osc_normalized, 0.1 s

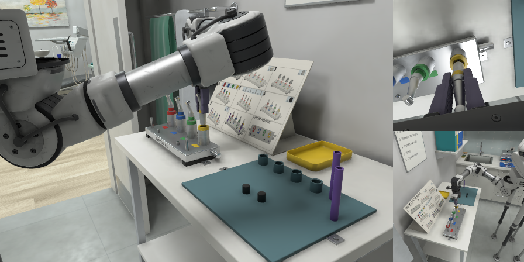R 707 157 139, 0 0 -100, -17 -99 0, 17. Base. Camera 155 -544 370, 57 76 -32, 79 -61 -5

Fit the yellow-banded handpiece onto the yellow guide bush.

[0.000, 0.000, -0.011, 0.000, 0.000, 0.000, 0.82, 0.000, 0.000, 0.000]
